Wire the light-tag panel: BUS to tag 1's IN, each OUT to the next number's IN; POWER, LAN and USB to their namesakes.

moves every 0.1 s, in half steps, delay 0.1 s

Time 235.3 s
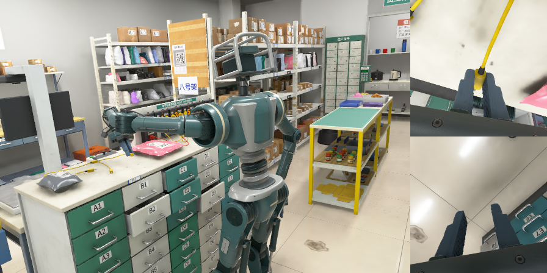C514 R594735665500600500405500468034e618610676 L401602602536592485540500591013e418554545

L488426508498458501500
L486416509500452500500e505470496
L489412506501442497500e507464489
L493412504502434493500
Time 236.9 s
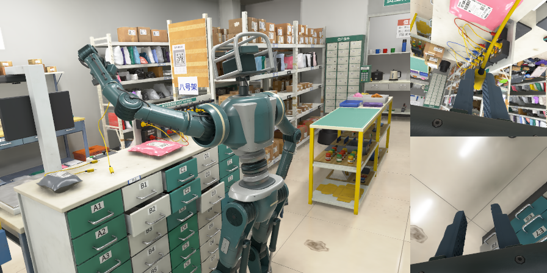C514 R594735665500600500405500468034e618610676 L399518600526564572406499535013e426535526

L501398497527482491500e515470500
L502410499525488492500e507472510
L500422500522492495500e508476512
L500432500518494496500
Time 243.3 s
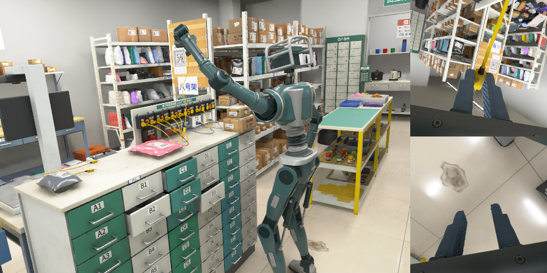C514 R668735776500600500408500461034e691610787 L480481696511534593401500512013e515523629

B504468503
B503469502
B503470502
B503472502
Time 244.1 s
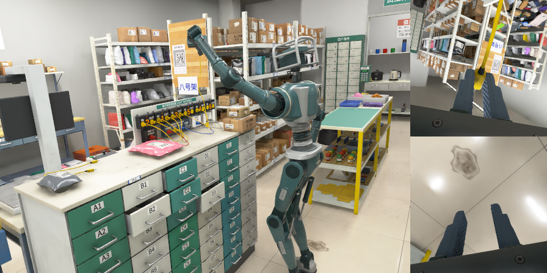C514 R682735799500600500408500460034e704610810 L494481716510534594401500511013e531523650

B502479502
B502481502
B502483501
B502485501
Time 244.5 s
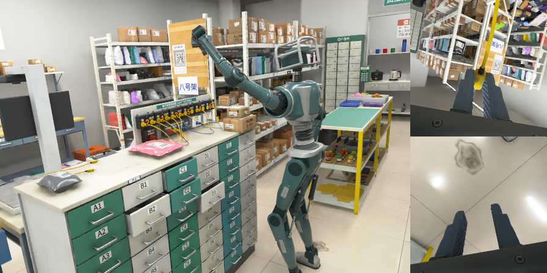C514 R686735806500600500409500459034e709610818 L499481722509534594400500510013e536523657

B501486501
B501488501
B501491501
B501493501
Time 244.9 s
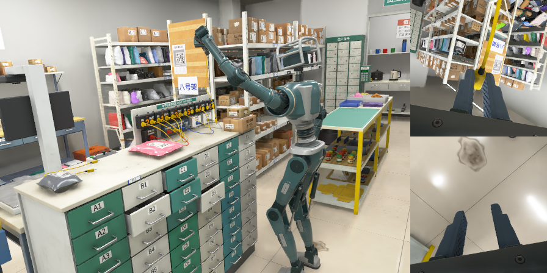C514 R689735811500600500409500459034e712610824 L503481727509534594400500510013e540523662

B501494500
B500496500
hold
hold
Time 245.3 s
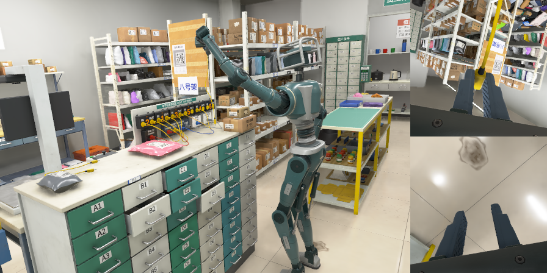C514 R690735813500600500409500459034e714610826 L504481729509534594400500510013e541523664

hold
hold
hold
hold
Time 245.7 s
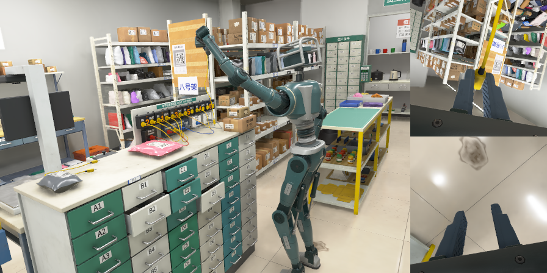C514 R690735813500600500409500459034e714610826 L504481728509534594400500510013e542523664

hold
hold
hold
hold
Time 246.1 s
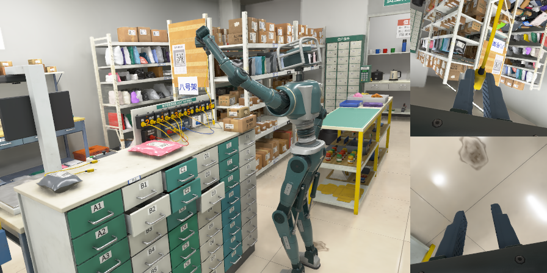C514 R690735813500600500409500459034e714610826 L504481728509534594400500510013e542523664

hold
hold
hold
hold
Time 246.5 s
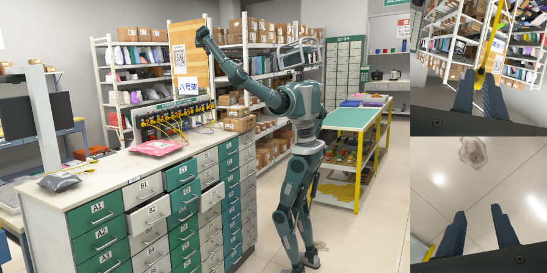C514 R690735813500600500409500459034e714610826 L504481728509534594400500510013e542523664

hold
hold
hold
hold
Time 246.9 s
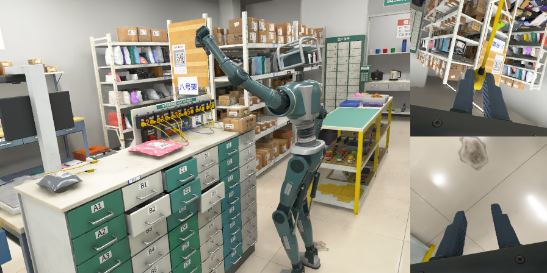C514 R690735813500600500409500459034e714610826 L504481728509534594400500510013e542523664

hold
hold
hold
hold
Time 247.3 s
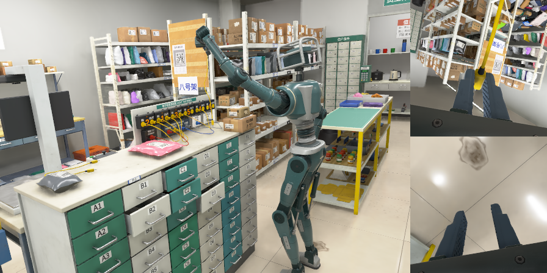C514 R690735813500600500409500459034e714610826 L504481728509534594400500510013e542523664

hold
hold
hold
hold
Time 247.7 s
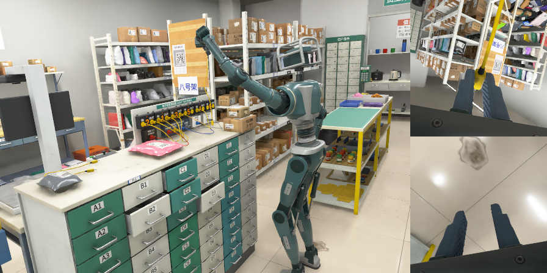C514 R690735813500600500409500459034e714610826 L504481728509534594400500510013e542523664

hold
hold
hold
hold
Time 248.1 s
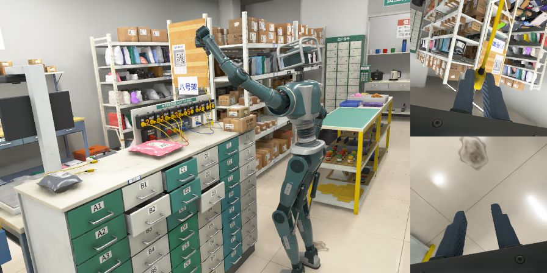C514 R690735813500600500409500459034e714610826 L504481728509534594400500510013e542523664

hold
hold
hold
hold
L498512488494500500500
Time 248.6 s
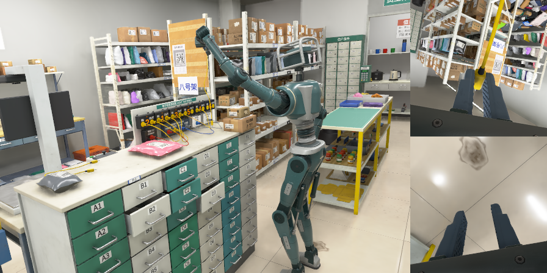C514 R690735813500600500409500459034e714610826 L504481728509534594400500510013e542523664

L496526474490500501500
L493536466486500502500
L492540463484500501500
L493540466485500500500
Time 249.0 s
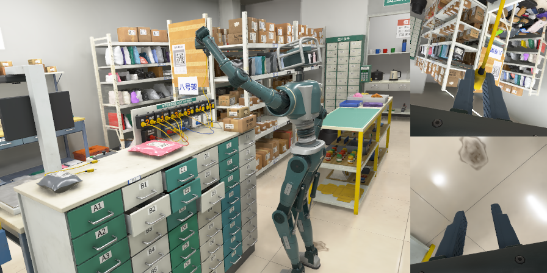C514 R690735813500600500409500459034e714610826 L503486724509540591400500509013e542524662

L494542468486500502500
L495550472486500502500
L496558482487500500500
L501572510485502500500e497534472
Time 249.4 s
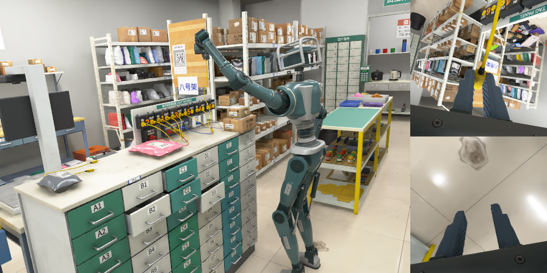C514 R690735813500600500409500459034e714610826 L501496717508550586400500509013e541528658

L507582540482502502500
L512576570482500502500
L516568589484500501500
L517566598486500502500
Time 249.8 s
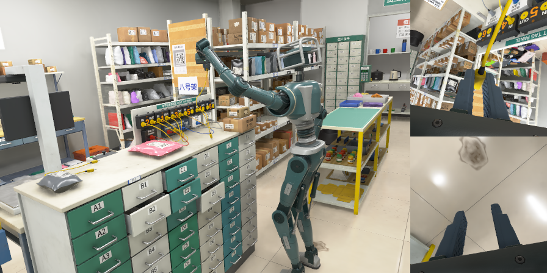C514 R690735813500600500409500459034e714610826 L502512725508561579400500510013e540535653

L516564596488500502500e488500523
L517564593487496500500e490492526
L518564595485488500500
L515568594484476501500
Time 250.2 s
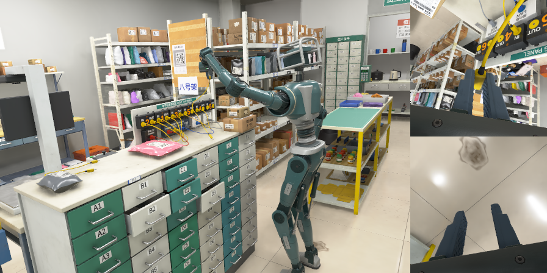C514 R690735813500600500409500459034e714610826 L506527746506569572400500508013e537535658

L516572589481466500500
L519576584480460498500
L519578580480454498500e499466557
L522580575480450496500
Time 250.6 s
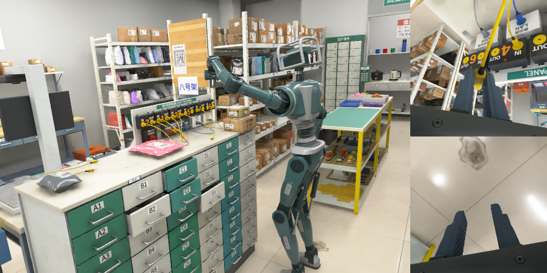C514 R690735813500600500409500459034e714610826 L510543766491579561401501485013e535532668

L525578572479448494500
L527582571480448490500
L528584573482448489500e514476609
L525582572489452491500e518486608
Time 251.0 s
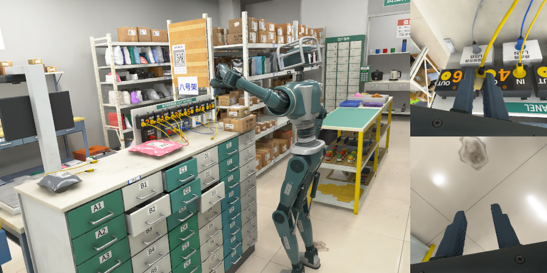C514 R690735813500600500409500459034e714610826 L515561783476588541414500448013e535525687

L519578574494458496500
L499566570497468499500
L478552562499476498500
L470532545500486500500
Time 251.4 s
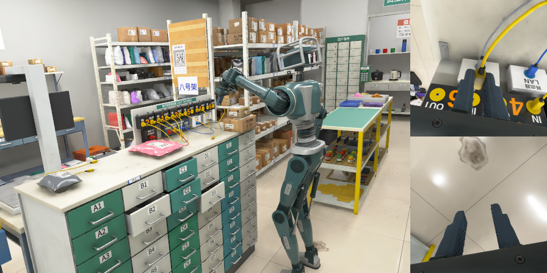C514 R690735813500600500409500459034e714610826 L518578800469591526435500424013e539525710

L473516528
L485504511
hold
hold
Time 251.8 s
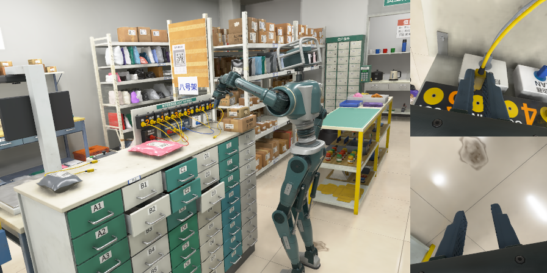C514 R690735813500600500409500459034e714610826 L513583807468592524440500420013e540530719

hold
L500500500
hold
L496500499
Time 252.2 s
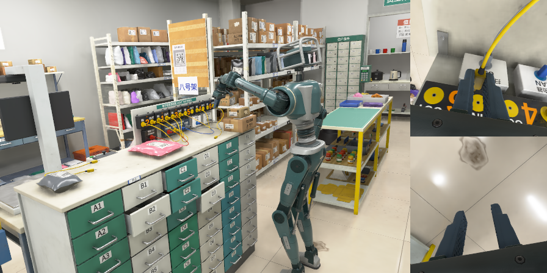C514 R690735813500600500409500459034e714610826 L513583807468591524440500420013e540529719

L487498500502498499500
L477496501
L474496504
L478498505
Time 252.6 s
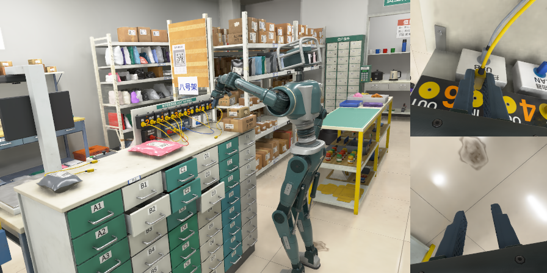C514 R690735813500600500409500459034e714610826 L509582807468591525440501420013e539530719

L483500507
L486500509
L487500511
L487500511e506502519
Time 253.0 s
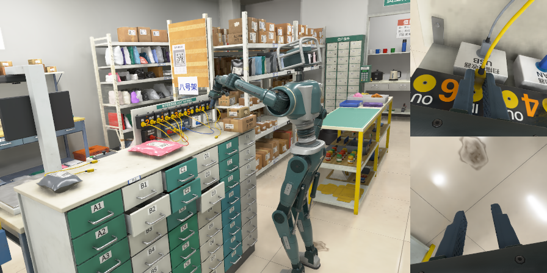C514 R690735813500600500409500459034e714610826 L506582808468591525440500420013e540532721

L485500513
L481500514
L476500518503500503500
L473500521506500506500
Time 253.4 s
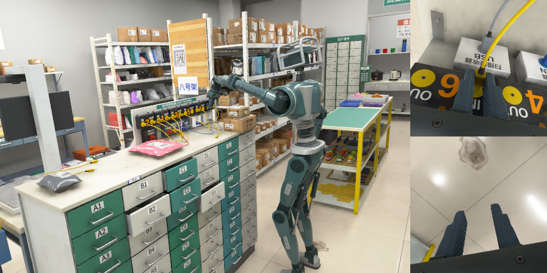C514 R691735813500600500409500459034e714610826 L503582810468592524440500420013e541534725

L470502524507500508500
L473500521
hold
L478500517
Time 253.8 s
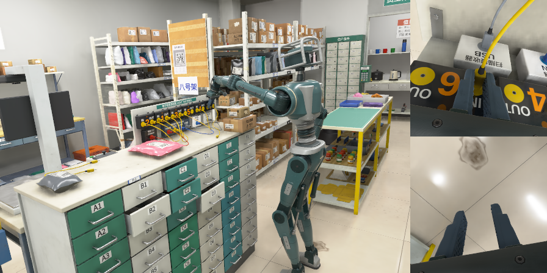C514 R691735813500600501409500459034e714610826 L502582811468592523440499420013e542535727

L490500507505498503500
L495500504504500501500
L496500506503500501500
L496500506
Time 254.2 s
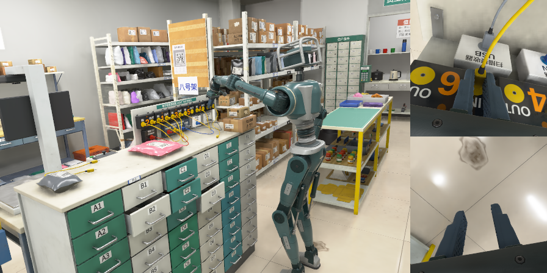C514 R690735813500600500409500459034e714610826 L502582811468592524440500420013e541535726

hold
hold
L501500502
L502500499
L500500500
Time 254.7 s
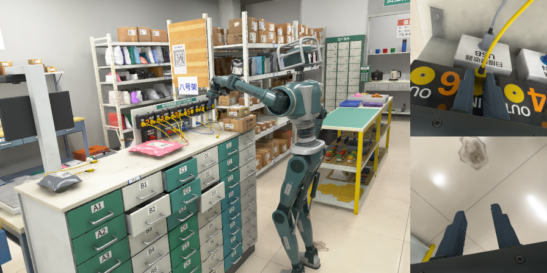C514 R690735813500600500409500459034e714610826 L502582811468591524440500420013e541534726

L497500503500500500513
hold
L500500500
hold
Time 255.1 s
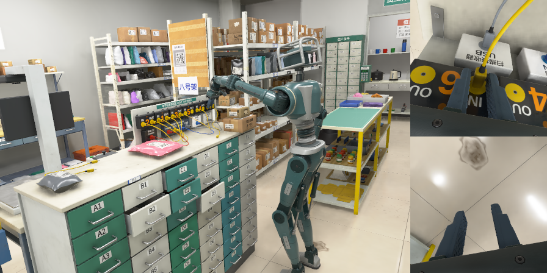C514 R690735813500600500409500459034e714610826 L502582811468591524440500420025e541535726

hold
hold
hold
L506488494
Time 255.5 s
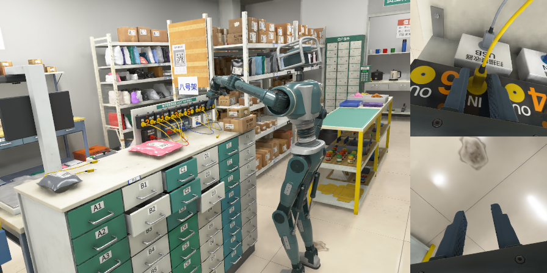C514 R690735813500600500409500459034e714610826 L502582811467591524440500420026e541534725

L514472485
L519462469500494500500e500464466
L521464447499486498500e499456452
L515484417499470498500
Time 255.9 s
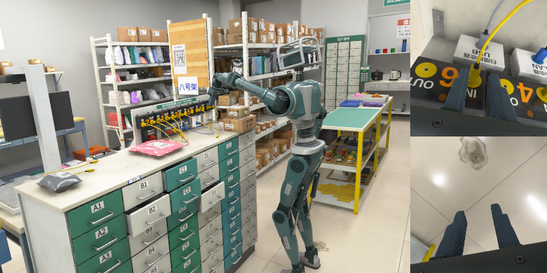C514 R690735813500600500409500459034e714610826 L505576806467591523443500418026e541530721

L509508396499454498503
L504520389500442500500
L502524388498434501500e498476440
L504524394497432499500
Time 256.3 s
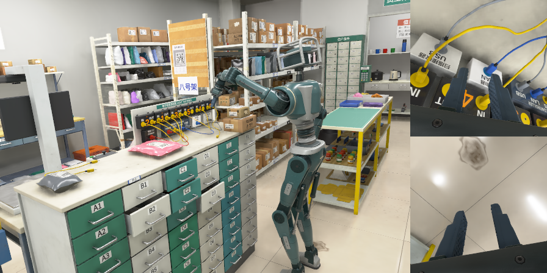C514 R690735813500600500409500459034e714610826 L507578783461591510477501403029e539523705

L504524400497432499500e490504455
L504524402499430498500
L504522406499430498500
L506520408497432499500e492512461
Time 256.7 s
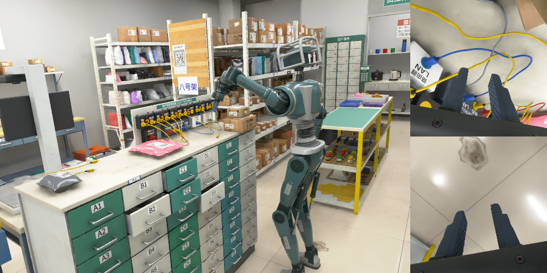C514 R690735813500600500409500459034e714610826 L508583761462592490529501404029e537522694

L508522407497432499503e492514456
L509524403500432500500e496510449
L508522401500432500500e498510442
L509524396500434500500e496520436
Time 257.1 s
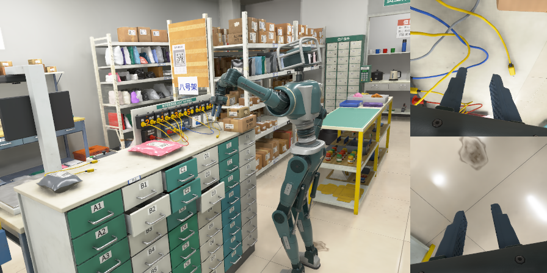C514 R690735813500600500409500459034e714610826 L510588740473592472573501432032e536524684

L509530398500438500500e493540427
L509542415499450498500e492546437
L508550439497462499500
L504546467498478501500
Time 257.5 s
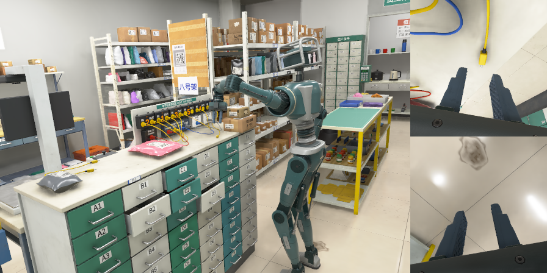C514 R690735813500600500409500459034e714610826 L512596719488593464595500468032e535532668

L503534489500490500500e493522492
L501518497e494516500
L500506500
hold
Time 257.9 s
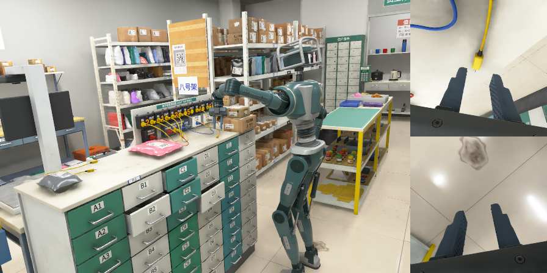C514 R690735813500600500409500459034e714610826 L512602717491592463597499476032e534536665

hold
L495516491500500500496
L493532483500502500491e495528485
L494544481e494538481
L495548485e493538485
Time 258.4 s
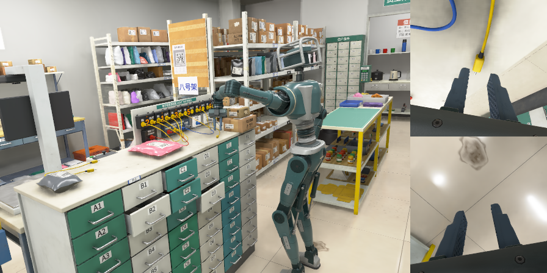C514 R690735813500600500409500459034e714610826 L512606715491592463597500475023e533539664

L498540492
L499528498
hold
L500504500
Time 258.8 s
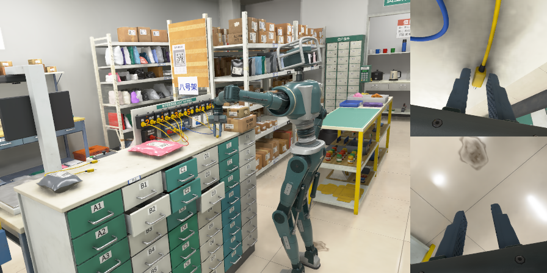C514 R690735813500600500409500459034e714610826 L511615713491592463597500475023e532545662

L500500500503500501477
hold
L500500500500500500500
hold
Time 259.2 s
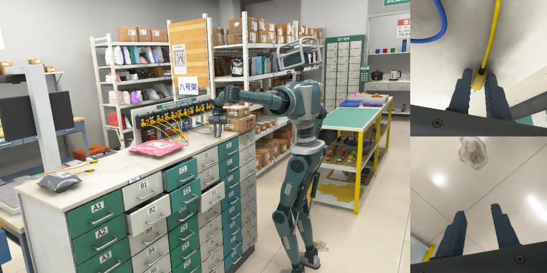C514 R690735813500600500409500459034e714610826 L511615713490593464597500475014e532545662

hold
hold
L500484500
L498466501500502500500
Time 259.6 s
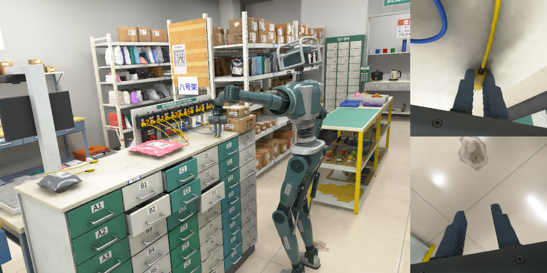C514 R690735813500600500409500459034e714610826 L511615713491593463597500475013e532545662

L498448501500510500500
L496432501500522500500
L494414506500538500500
L491402511500550500500e515468489
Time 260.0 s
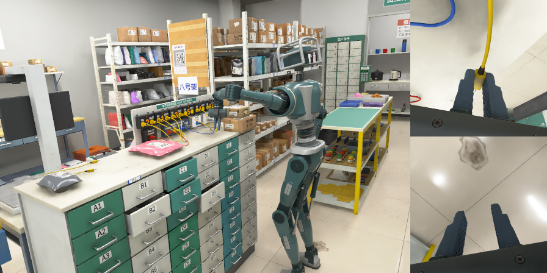C514 R690735813500600500409500459034e714610826 L510602713486593465593500463013e534543660

L490400516498560501500e516466491
L490404520498564501500e515472493
L485412532500566500500e511474501
L481424544499566498500
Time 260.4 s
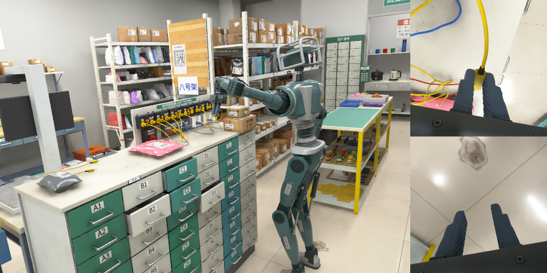C514 R690735813500600500409500459034e714610826 L508580717471592475566501425013e537536657

L475442560500568500500
L473464574500568500500
L470486583500568500500
L469502588500566500500e489492539
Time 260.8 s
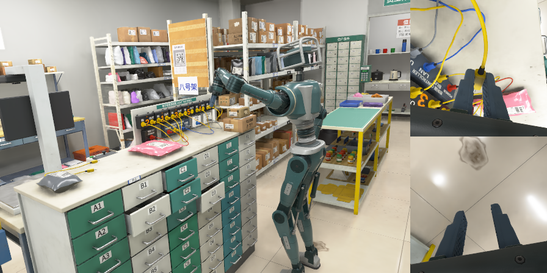C514 R690735813500600500409500459034e714610826 L503568731463592492521500402013e537532662

L470520589502566499500e488500540
L470534591502568499500e484512541
L468546590503566501500e481520544
L465554587503560501500e481524546
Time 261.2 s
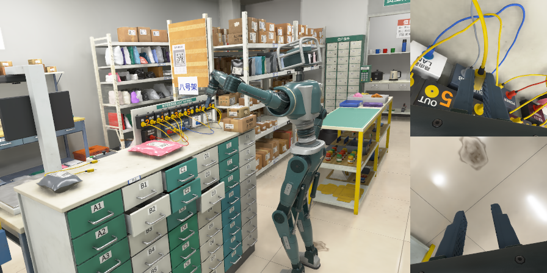C514 R690735813500600500409500459034e714610826 L496573751464592511470500405013e534532671

L461548575502548499500
L459534562500536500500
L463520543501520502500
L473510526
